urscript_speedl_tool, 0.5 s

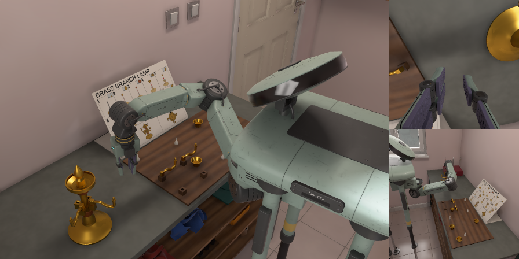R -223 918 1011, -6 99 10, -87 -1 -49, 28. Base. Camera 1903, 1 59 81, 100 -2 0

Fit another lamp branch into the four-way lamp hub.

speedl(in_tool([-0.055, -0.180, 0.041, 0.03, 0.33, 1.21]), a=5)
rq_move(196)
set_base([0.000, 0.000, 0.000])
